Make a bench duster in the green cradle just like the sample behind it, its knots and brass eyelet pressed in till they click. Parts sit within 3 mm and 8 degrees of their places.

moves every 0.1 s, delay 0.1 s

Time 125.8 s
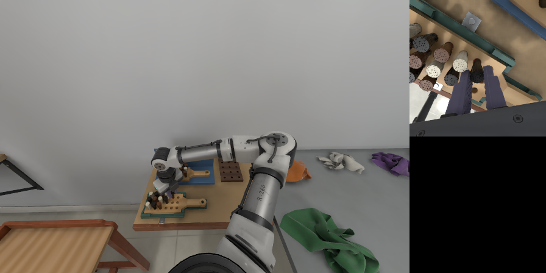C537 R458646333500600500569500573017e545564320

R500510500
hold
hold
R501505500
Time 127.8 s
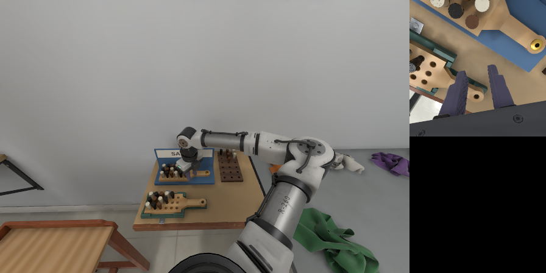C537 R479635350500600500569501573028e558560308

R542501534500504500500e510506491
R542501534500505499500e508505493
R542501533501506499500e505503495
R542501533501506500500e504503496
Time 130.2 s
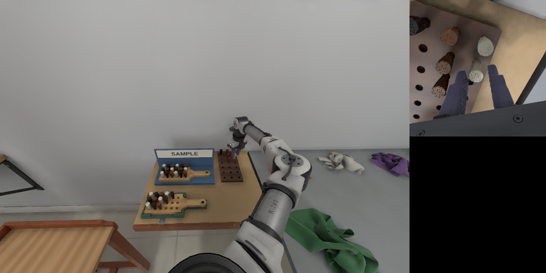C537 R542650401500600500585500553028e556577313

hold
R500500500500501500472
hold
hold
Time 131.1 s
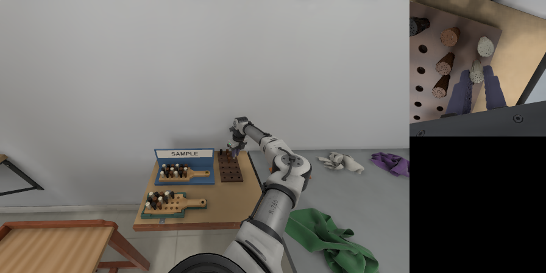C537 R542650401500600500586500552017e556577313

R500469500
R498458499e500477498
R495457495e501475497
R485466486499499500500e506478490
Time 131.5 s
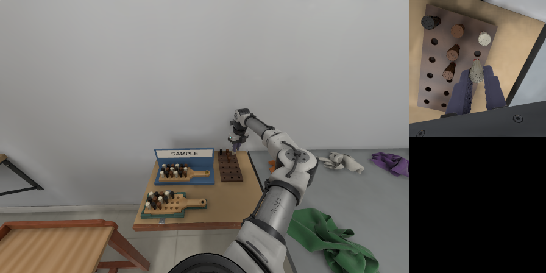C537 R541636401500600501586500552017e557571312

R473478476499498500500
R465490469500497500500
R463497466500496500500
R461501466499496500500e508490488
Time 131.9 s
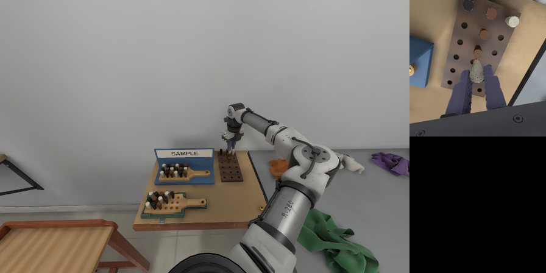C537 R529628390500600501584499555017e561563306

R460501466499496501500
R461501465500496501500
R461502465500496500500
R461502466499496500500e500494498
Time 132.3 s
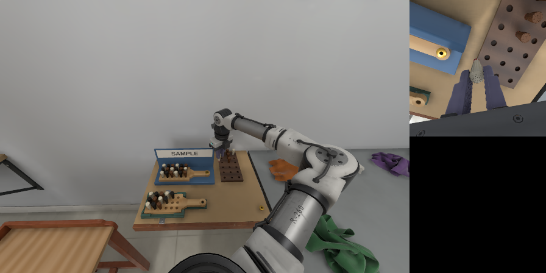C537 R512628374500600501580499560017e564560301

R460501466499495501500e497493501
R460501466500495501500e496493502
R460501466500496500500
R460501466500496500500
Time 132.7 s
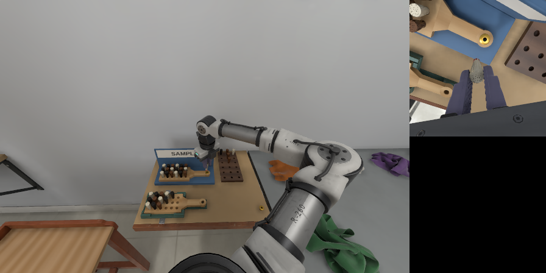C537 R495629359500600501576499565017e564557301

R461501466499496500500
R461501465499495501500e488495511
R461501465500495501500e484493513
R461501466500496500500e482494516
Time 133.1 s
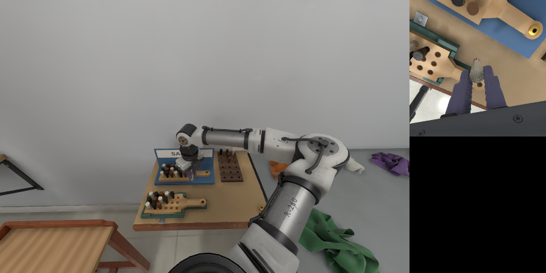C537 R478629344500600500571500570017e560555305

R460500466500497500500e478497519
R460500466e475497520
R462501466e474494519
R467501471
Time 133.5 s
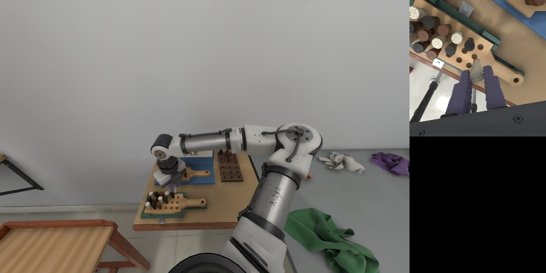C537 R463629331500600501569499572017e550553313

R474500477
R485500487
R495500496
hold
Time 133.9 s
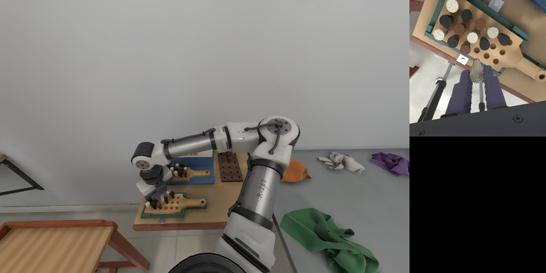C537 R453629321501600500569499572017e541551319

hold
R501516500
R502530500
R501532500e498513506
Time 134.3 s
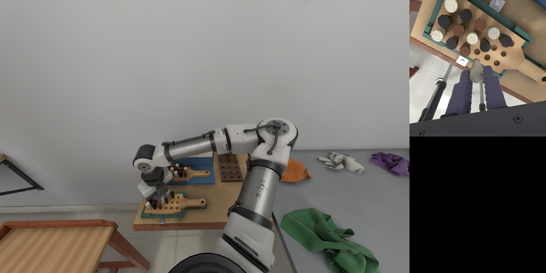C537 R453632321500600500569500572017e540553320

R500526500e497510505
R500519500e498508504
R500514500
R501511500
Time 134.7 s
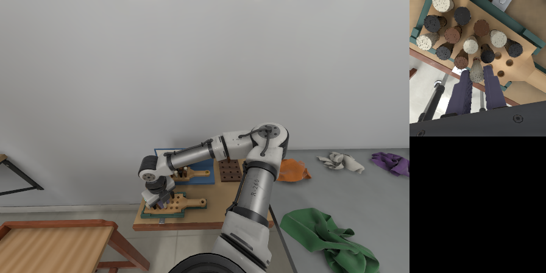C537 R453644320500600500569500572017e539558322

R500511500
R500509500
R500510500
hold
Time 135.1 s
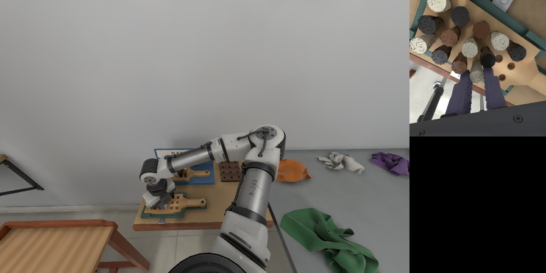C537 R453647321500600501569500572017e538560323

hold
R501505500
R501501500499500500510
R501500500499500500507
hold
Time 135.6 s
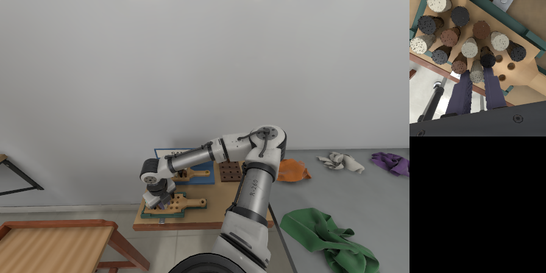C537 R453646321500600500569500572017e539560323

R500500500
R500497500
R500486500
R500475500e503483494
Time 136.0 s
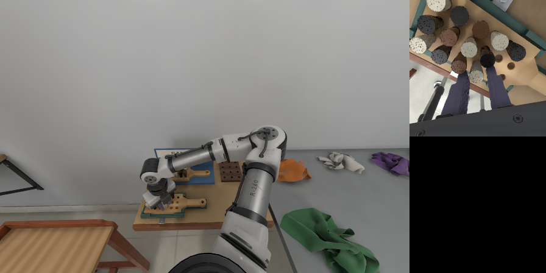C537 R453646320500600500569500572024e539560322

R501472500
R504476503500500500504
R519487512
R534497521
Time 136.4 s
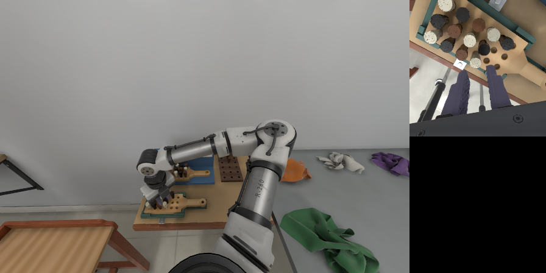C537 R454635321500600500569500572024e541554319

R543501526500502500500e533502475
R545501529500503500500e532500473
R545501531500504500500e528500474
R544502532500505500500
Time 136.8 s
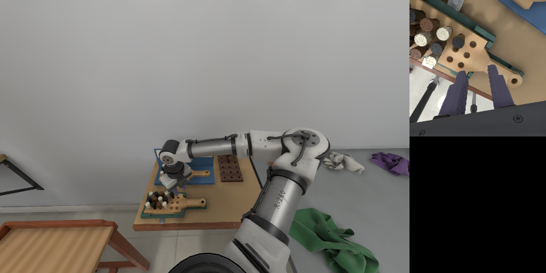C537 R468635330500600500570500571028e555554309

R543502532500505499500
R542501533500504499500
R541500535500504499500e511503488
R541501536500505500500e508503491
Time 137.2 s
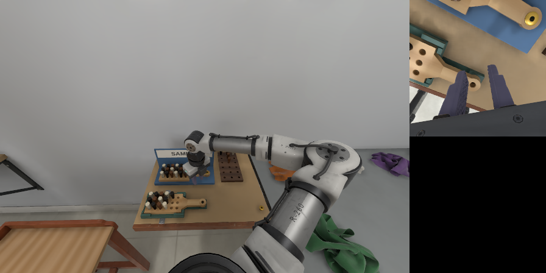C537 R487635344500600500575500566028e564557300

R540501537500505500500e506505494
R539501537501505500500e503507498
R538501538501504499500e501506501
R537500538500504499500e498508506
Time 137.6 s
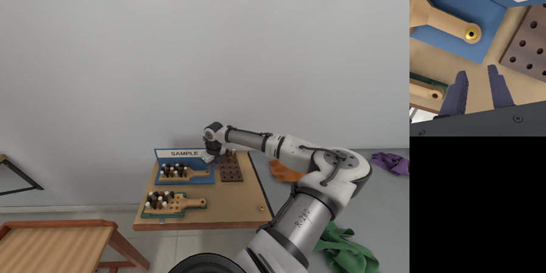C537 R506636362499600500580501560028e567559298

R536500539500504500500e496508508
R535501540501505500500e493510512
R534502541501504500500e490510515
R530506538500503500500e487511518
